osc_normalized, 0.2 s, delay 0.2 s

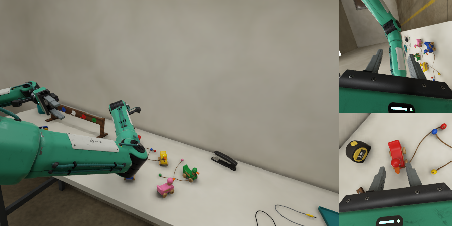R 808 -165 939, 53 -8 -85, -45 -87 -20, 45. L 499 8 1119, -21 -97 -13, 36 4 -93, 56. Camera -38 -616 1451, 90 25 -35, 33 -93 17

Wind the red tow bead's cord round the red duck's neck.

[-0.102, 0.018, 0.245, -0.001, -0.005, 0.002, -1.00, 0.000, 0.000, 0.000, 0.000, 0.000, 0.000, -0.02]
